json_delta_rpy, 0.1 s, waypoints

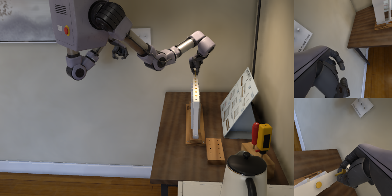R 643 -118 258, 20 6 -98, 13 99 9, 0, tips 15 38 125, 21 54 125, 5 44 65, -12 42 57, -28 40 52. L 370 286 306, -12 5 -99, -99 0 12, 9, tips 15 -29 108, 22 -63 109, 5 -43 74, -11 -40 66, -27 -37 60. Base. Camera -661 -1457 853, 54 76 -37, 81 -59 -3

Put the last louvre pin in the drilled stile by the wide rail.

{"right": {"position": {"x": -0.2, "y": -0.3, "z": 1.0}, "rotation": {"roll": 0.8, "pitch": -0.2, "yaw": -0.1}, "grip": 0.01, "thumb": {"thumb_x": 0.0, "thumb_y": -2.5, "thumb_z": 0.0}, "index": {"index_x": 0.0, "index_y": 2.5, "index_z": 0.1}, "middle": {"middle_x": 0.0, "middle_y": 0.0, "middle_z": -0.1}, "ring": {"ring_x": 0.2, "ring_y": -0.4, "ring_z": 0.4}, "little": {"little_x": 0.3, "little_y": -0.4, "little_z": 0.4}}, "left": {"position": {"x": -0.4, "y": 0.0, "z": -0.6}, "rotation": {"roll": -0.1, "pitch": 0.1, "yaw": 0.3}, "grip": 0.10, "thumb": {"thumb_x": 0.0, "thumb_y": -0.1, "thumb_z": 0.0}, "index": {"index_x": 0.0, "index_y": -0.1, "index_z": 0.0}, "middle": {"middle_x": 0.0, "middle_y": -0.2, "middle_z": -0.7}, "ring": {"ring_x": -0.1, "ring_y": 0.0, "ring_z": -0.7}, "little": {"little_x": -0.3, "little_y": 0.1, "little_z": -0.6}}, "base": {"forward": -0.1, "left": 0.0, "turn_left": 0.0}}
